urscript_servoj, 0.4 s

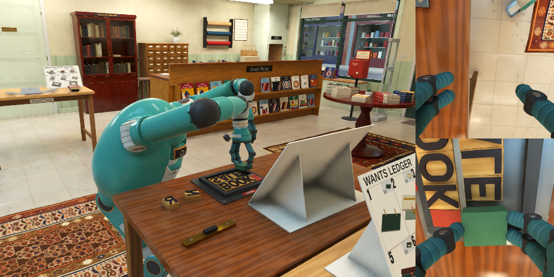R joints 136 50 -85 110 -78 88 124, 453 -39 65, 15 -9 -98, -80 58 -18, 45, tips 0 -31 145, 12 31 146, -12 31 146. L joints 125 82 -71 124 -66 94 -143, 402 192 96, 0 -1 -100, -81 59 -1, 70, tips 0 44 146, 12 -43 146, -12 -43 146. Torso joints 369. Base. Camera 675 -1169 529, -30 90 -30, 95 32 2
servoj([2.3774, 0.8678, -1.4863, 1.9229, -1.3556, 1.5394, 2.1708]) # right
rq_move(163) # right
set_thumb([0.000, -0.031, 0.145]) # right
set_index([0.012, 0.031, 0.146]) # right
set_middle([-0.012, 0.031, 0.146]) # right
servoj([2.1849, 1.4251, -1.2366, 2.1716, -1.1565, 1.6450, -2.5015]) # left
rq_move(114) # left
set_thumb([0.000, 0.044, 0.146]) # left
set_index([0.012, -0.043, 0.146]) # left
set_middle([-0.012, -0.043, 0.146]) # left
set_torso([0.369])
set_base([0.000, 0.000, 0.0000])

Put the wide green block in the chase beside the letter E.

servoj([2.3654, 0.8680, -1.4960, 1.9369, -1.3748, 1.5321, 2.1722]) # right
rq_move(193) # right
set_thumb([0.000, -0.015, 0.140]) # right
set_index([0.012, 0.019, 0.144]) # right
set_middle([-0.012, 0.019, 0.144]) # right
servoj([2.1854, 1.4242, -1.2367, 2.1715, -1.1568, 1.6449, -2.5007]) # left
rq_move(113) # left
